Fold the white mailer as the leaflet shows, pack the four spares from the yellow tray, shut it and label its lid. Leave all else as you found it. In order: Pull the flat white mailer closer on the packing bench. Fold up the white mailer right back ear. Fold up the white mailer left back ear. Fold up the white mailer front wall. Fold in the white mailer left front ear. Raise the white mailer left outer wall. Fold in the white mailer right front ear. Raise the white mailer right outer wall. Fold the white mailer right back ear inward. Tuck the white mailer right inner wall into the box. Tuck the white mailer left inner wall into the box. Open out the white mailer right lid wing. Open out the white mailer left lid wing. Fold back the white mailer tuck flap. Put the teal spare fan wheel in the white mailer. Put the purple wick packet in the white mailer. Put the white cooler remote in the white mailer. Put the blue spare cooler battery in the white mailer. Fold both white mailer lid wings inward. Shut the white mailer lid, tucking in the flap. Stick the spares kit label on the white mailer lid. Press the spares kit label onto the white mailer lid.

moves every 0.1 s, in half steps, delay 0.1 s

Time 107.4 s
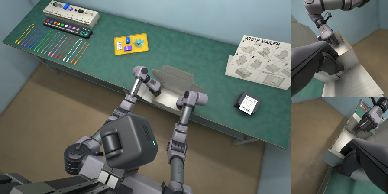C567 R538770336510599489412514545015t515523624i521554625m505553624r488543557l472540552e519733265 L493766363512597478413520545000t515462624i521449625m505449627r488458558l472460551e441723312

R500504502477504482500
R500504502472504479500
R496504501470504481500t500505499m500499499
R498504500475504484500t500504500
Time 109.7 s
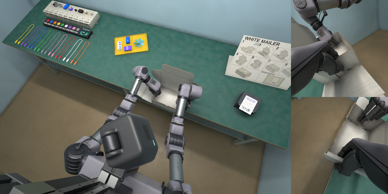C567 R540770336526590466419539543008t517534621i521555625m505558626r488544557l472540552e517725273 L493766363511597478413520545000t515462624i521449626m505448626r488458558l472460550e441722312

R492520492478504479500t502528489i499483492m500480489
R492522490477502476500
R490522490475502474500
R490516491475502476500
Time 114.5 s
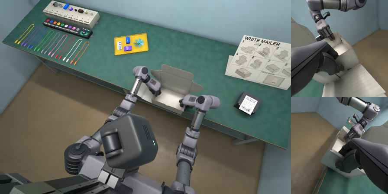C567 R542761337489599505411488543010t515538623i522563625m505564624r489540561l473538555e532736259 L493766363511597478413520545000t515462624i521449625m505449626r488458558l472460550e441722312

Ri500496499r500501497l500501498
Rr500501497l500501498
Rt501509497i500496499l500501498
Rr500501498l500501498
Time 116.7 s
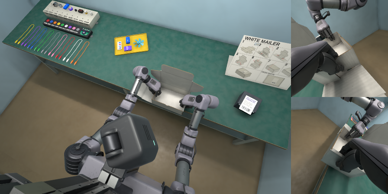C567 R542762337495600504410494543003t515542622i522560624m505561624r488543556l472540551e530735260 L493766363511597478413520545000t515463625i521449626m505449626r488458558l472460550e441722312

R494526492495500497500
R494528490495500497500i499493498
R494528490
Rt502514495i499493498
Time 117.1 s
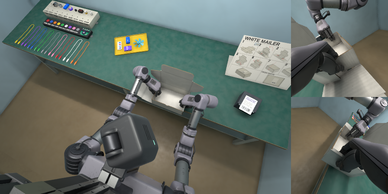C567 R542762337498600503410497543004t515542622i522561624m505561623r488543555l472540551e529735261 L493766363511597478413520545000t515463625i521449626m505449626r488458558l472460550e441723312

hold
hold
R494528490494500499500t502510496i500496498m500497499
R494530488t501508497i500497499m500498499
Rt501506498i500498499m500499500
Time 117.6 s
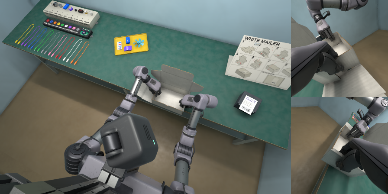C567 R542762337498600503410497543004t515542622i522560624m505561623r488543555l472540551e528736261 L493766363511597478413520545000t515463625i521449626m505449626r488458558l472460550e441723312

R495532487494500499500t501505499i500499500
R495532487t501505499m500500501
R495534485492500498500t501504499
R495536485i500499500
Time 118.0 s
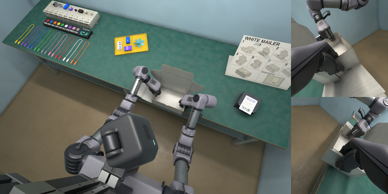C567 R542763337500600503410499543006t515540623i522561624m505561624r488543554l472540551e527736261 L493766363511597478413520545000t515463625i521449626m505449626r488458558l472460550e441723312

R496538483492502498500
R496538483492502500500t500504499
Rr500500503
Ri500499500
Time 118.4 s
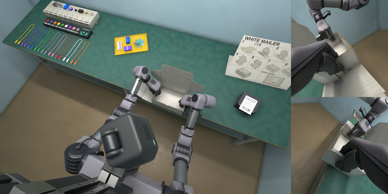C567 R542763337503600503410501543007t515539623i522561624m505561624r488543553l472540551e526736261 L493766363511597478413520545000t515463625i521449626m505449626r488458558l472460550e441723312

Ri500500501
Rl500500501
R497540479489500502500m500501500r500500504
R497542479488500499500i500500499
R497546477488500497500
R497548477
R497548477487502501500
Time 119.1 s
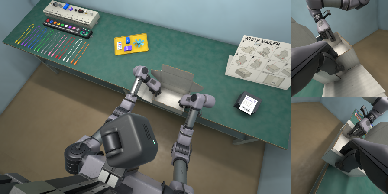C567 R542763337505600503410503543008t515539623i522561624m505562624r488543553l472540552e525736261 L493766363511597478413520545000t515463625i521449626m505449626r488458558l472460550e441723312

hold
R498548475
Rt501504499
hold
hold
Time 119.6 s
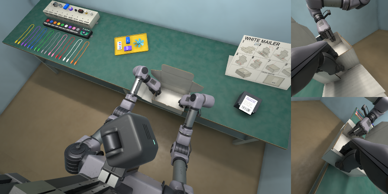C567 R542763337506600503410504543008t515538624i522561624m505562624r488542553l472540552e524736261 L493766363511597478413520545000t515463625i521449626m505449626r488458558l472460550e441723312

R499538479492502508500t501513495i500495499m500496498r500499506l500499501
R500530484494502515500t503525489i499489497m500490496
R501520488496500518500t505533483i499485495m500486494r500500504
R502514492496500516500i499487494l500501499
R500512492495502511500t505534482i499485494m500487494r500500502
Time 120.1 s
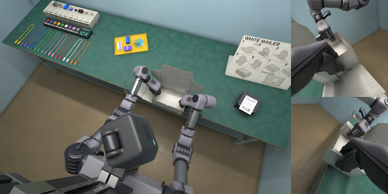C567 R542763337500600504410498543004t515540623i521559624m505559623r488543554l473539553e527736260 L493766363511597478413520545000t515463625i521449626m505449626r488458558l472460550e441723312

Rl500501498
R499514494r500500501
hold
Rt506534481 L496518491
hold
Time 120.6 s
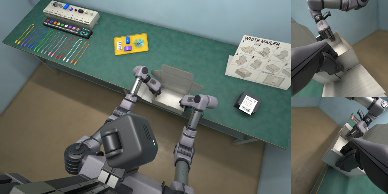C567 R542763337497600505410495543003t514540624i521558624m505558624r488544555l472540551e528736260 L493766363511597477413520545000t515463625i521449626m505449626r488458558l472460550e441722313

hold
R500518492493502503500t505529486i499489495m500490495
R498522489492502500500t505525488i499491496m500492496
R499528487490502498500t504522491i499492497m500494497
R497532485490502498500t503520492i499493498
R498536483490502498500t503518493i500494498m500495498
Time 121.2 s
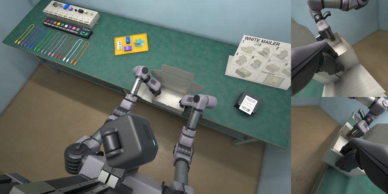C567 R542763337499600504410498543004t515540624i521558624m505559624r488543555l472540551e527736260 L493766363511597477413520545000t515463625i521449626m505449626r488458558l472460550e441722312

R498540483488502497500t503517493m500496498
R498540481t502516494i500495498
R498540481
Rt502515494
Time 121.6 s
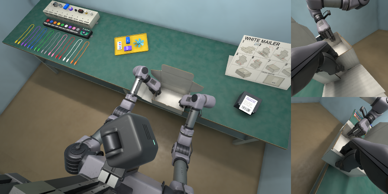C567 R542763337503600503410501543004t515539624i521559624m505559623r488543554l472540551e525736261 L493766363511597478413520545000t515463625i521449626m505449626r488458558l472460550e441723312

Rm500497499
Ri500496499
R499544479489500502500t502515495
R499546479
R497548477488502499500
R497550477
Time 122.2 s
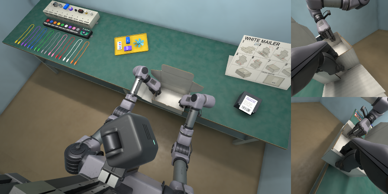C567 R542763337504600503410502543005t515539624i521559624m505559623r488543553l472540551e525736261 L493766363511597478413520545000t515463625i521449626m505449626r488458558l472460550e441723312

hold
R498550475
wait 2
Rt502513495m500498499
Rt502512496i500497499
Rm500498500
Rt501511496
hold
Ri500498499
hold
Rm500499500
Rt501510497
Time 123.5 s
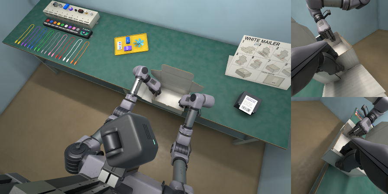C567 R542763337506600503410504543005t515539624i522559624m505559624r488543553l472540551e524736261 L493766364511597478413520545000t516463625i521449626m505449626r488458558l472460550e441723312

R498554475487502501500i500498500
R498556473
R498558471487502501500t501509497
R498560471487502501500
R498562471
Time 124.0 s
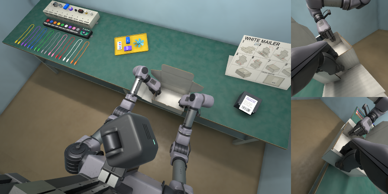C567 R542763337508600503410506543006t515539624i522559624m505559624r488542552l472540551e523736261 L493766364511597478413520545000t516463625i521449626m505449626r488458558l472460550e441723312

R499562469485502503500
hold
hold
hold
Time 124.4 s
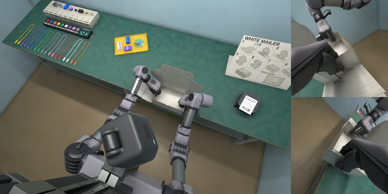C567 R542764337510599502410508543006t515538624i522559624m505559624r488542551l472540551e522736262 L493766364511597478413520545000t516463625i521449626m505449626r488458558l472460550e441723312

R502550474490502510500t502512496i500497499m500498499
R503538478493500515500t502518493i500494498m500495498
R504528482494500517500t503520493
R503520486494502517500
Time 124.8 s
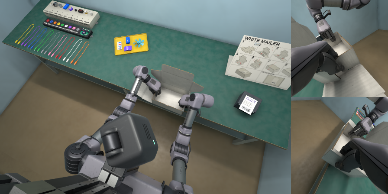C567 R542763337506600503410504542005t514538624i521558624m505559624r488543552l472540551e523736261 L493766364511597478413520545000t515463625i521449626m505449626r488458558l472460550e441723312

R504510493496504518500
R505504497496502516500
R504502499497502512500t503519492
hold
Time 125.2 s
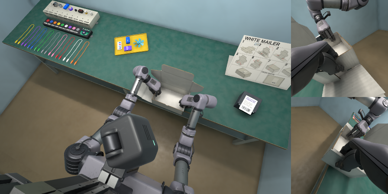C567 R542763337498600504409496542005t514538624i521558624m505559624r488544555l472540551e528736261 L493766363511597477413520545000t515463625i521449626m505449626r488458558l472460550e441722313

Rt503521492i499493498m500494497
Rt504521492
hold
L496512491
R500502498 L496508491
L497504493
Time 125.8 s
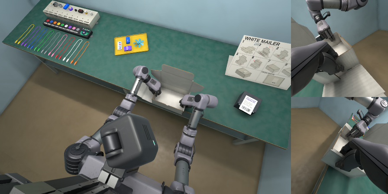C567 R542763337496600503410495543005t514538624i521558625m505558624r488544555l472540551e529735261 L493766363511597477413520545000t515463625i521449626m505449626r488458558l472460551e441722313

R500500498 L497500495
hold
L498502498
Lt502492497
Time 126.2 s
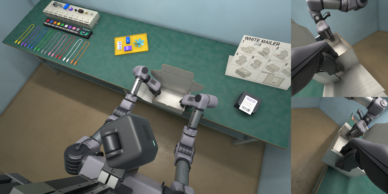C567 R542762337496600503410495543005t514538624i521558625m505558624r488544556l472540551e529735261 L493765363510597476413521545000t515464625i521449626m505450626r488458558l472460551e441722313

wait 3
Rt506530485i499488495m500490495
Rt507536480i499485493m500486493
Rt507537480i499484493
Rt507537480m500486493
hold
hold
R499508496499500504500t507532484i499488495m500489494
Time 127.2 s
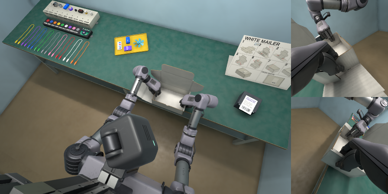C567 R542762337496600503410495543003t514539624i521557624m505558624r488544556l472540551e529735261 L493765363510597476413520545000t515464624i521450626m505450626r488458558l472460551e441722313

R499514494501500506500t506528487i499490496m500491496
R502518492502500509500t506525489i499491497m500493497
R502520490500500510500t505523490i499493497m500494497
R502522490t505522491
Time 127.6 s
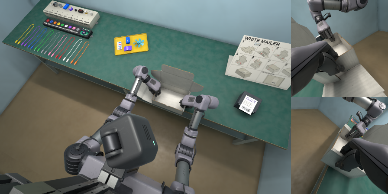C567 R542763337493600506409491542004t514538624i521557624m505558624r488544556l472540551e530736260 L492765363510597476413521545000t515464624i521450626m505450626r488458558l472460551e441722313

Rt503521492i499493497m500495497
Rt503520493i500494498
Rt503519493m500495498
Rt503517494i500495499m500496499
R500524490t503515495i500496499m500497499
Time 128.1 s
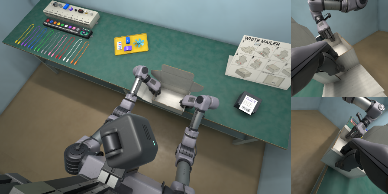C567 R542763337492599507409490541005t514538625i521558624m505558624r488544556l472540551e531736259 L493765363510597476413520545000t516464624i521450626m505450626r488458558l472460551e441722313

R501528488t502513496i500497499m500498499
R501532488t502512496
R499534485i500498499
R500536484t502511496m500499499
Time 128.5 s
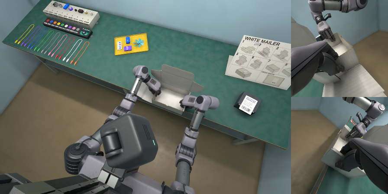C567 R542763337492599507409490541005t514538625i521558625m505558624r488544556l472540551e531736259 L493765363510597476413520545000t516464624i521450626m505450626r488458558l472460551e441722313

R500540484t502510497
R500544482
R501546480
Rm500499500
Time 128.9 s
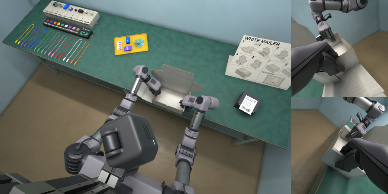C567 R542763337493599508409490541006t514538625i521558625m505559624r488544556l472540551e531737258 L493765363510597476413520545000t516464624i521450626m505450626r488458558l472460551e441722313

Ri500498500l500500501
hold
R499544479r500498501
hold
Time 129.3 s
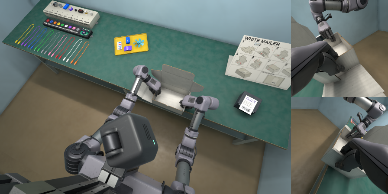C567 R542764337493599508409490541006t514538625i521558625m505559624r488544556l472540552e531737258 L493765363510597476413520545000t516464624i521450626m505450626r488458558l472460551e441722313

R498542481t501507498i500499499r500499501 Lt502488497i500506498m500506497l500500501
R500538484t500502500i500499500m500499500 L498508491t503477491i499511495m500511493r500500501
R499530485t500499500i500501500m500501500r500501500 L498510491t505465483i499518491m500517489
R500524490 L497510493t506463480i498519490m500518488r500499499
R502518492i500501500m500502500 L497512493m500518488l500500501
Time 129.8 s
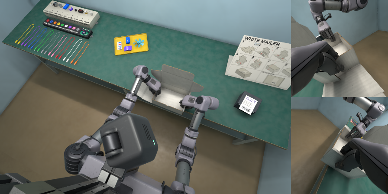C567 R542763337492599507409490541008t514536625i521559625m505559625r488544556l472540552e531737258 L493766363510597476413520545000t515463624i521450625m505451626r488458558l472460551e441722313

R501510496t500500499i500502500m500502500 L497514493r500499498l500500499
R502504498t500498499i500504500m500504500 L500516492i498520490m500519488
R502494500t501492499i501507500m500507500r500498503l500499502 L500516492t506465481
R502480500t501488500i501509501m500510501r500496507l501498505
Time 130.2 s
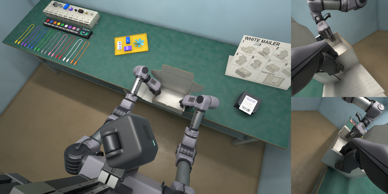C567 R542763337492600505410490542013t514534624i522562625m505562624r488545556l472540552e531736259 L493766363511597477413520545000t515462624i521450625m505450626r488457556l472460550e442722313

R499450504500504502500t501491500i501507500r500498506l501498506 L497516493
R495430511498508500500i500503500m500503500r500499505
R475434527495514495500r500499504l500499503
R453456543494520490500m500499500
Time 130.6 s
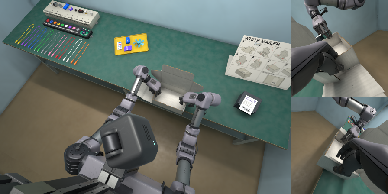C567 R542752339492600504412491546031t515524624i522569625m505571625r489541563l473538558e532733262 L493766363511597477413520545000t515462624i521450625m505450626r488457556l472460550e442721313

R444496547492520488500
R447530545492518488500
R462566539495514493500
R480588526498510498500
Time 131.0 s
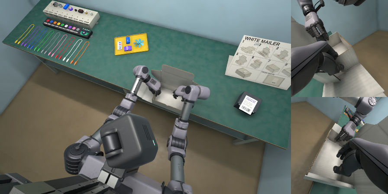C567 R531753349500600500418500558031t515524624i522569625m505570625r489540566l473537559e519729270 L493766363511597477413520545000t516462624i521450625m505450626r488457556l472460550e442721313

R495588511500504498500
R502576502499502496500
R507566497497502493500
R510556494497500493500
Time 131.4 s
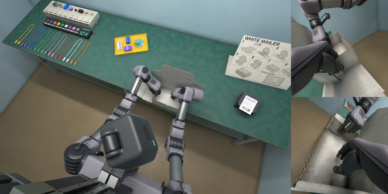C567 R530770352502600498420502560031t515524624i522569625m505570625r489540566l473537559e517730269 L493766363511597476413520545000t516462624i521450625m505450626r488457556l472460550e441721313

R508536492
hold
Ri500503501
Rm500501501
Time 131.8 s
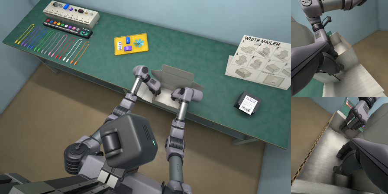C567 R530772353503600499420503560029t515524624i522567624m505569624r489540566l473537559e517730269 L493766364511597477413520545000t516461624i521450625m505450626r488457556l472460550e441721313

R505524489497502495500i500503502 Lt504473488i499516493m500515491
Rt500501500i500504502 L498514491t501490497i500505498m500505497
Rt501508499i500500501m500498500r500500499l500500499 L498512491t500501500i500499500m500499500
Rt500500501i500503501m500501501r500500501l500500501 L497510493498500500500
Rt500499500 L497508493t500501500
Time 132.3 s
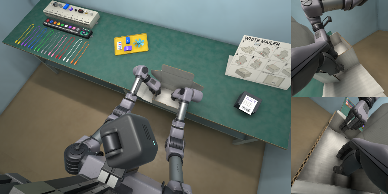C567 R530772353503600499420503560027t515526624i522567624m505568625r489540566l473537559e517730269 L493766364511597476413520545000t516463624i521449626m505449626r488457556l472460550e441721313

Ri500504502m500502501r500500501l500500501 L497506495500500500500i500499500m500500499
Rt500497500 L499496496t500502500i500497500m500497500
R507526489i500504502 L499462496t500506499i501488500m500491499r500501503l500501502
Ri500504502 L500426498500500498500t500511499i501488499m500487499r500501505l500501505
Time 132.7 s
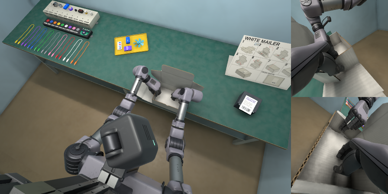C567 R531772353503600499420503560028t515525624i522568625m505569625r489540567l473537560e517730269 L492766363510597477413520545002t515465624i521447626m505448626r488457556l472460550e441722313

Ri500505502 L499422504506496493500t500511500i501488499m500487499r500501505l500501504
Rm500502501 L498442508509492486500t500511501i501490500m500488500r500501505l500501505
R505526489 L495468511513488480500t500510501i501490501m500490501r500501504l500501504
Ri500506502 L495482513518486475500t500511501i501490501m500490501r500502504l500501504
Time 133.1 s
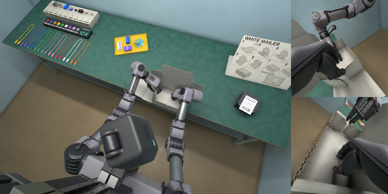C567 R531772353502600499420503560030t515524624i522568625m505569625r489540567l473537560e517730269 L492752365516597481413523544029t515476624i522433625m505433625r488458562l473461555e439723312

L494490515520486474500t500510500i501490500m500490500l500501503
Rm500501501 L494492515520486474500t500506500
L496492516519486472500t500502500
Ri501506501 L496492516519484472500t500499500
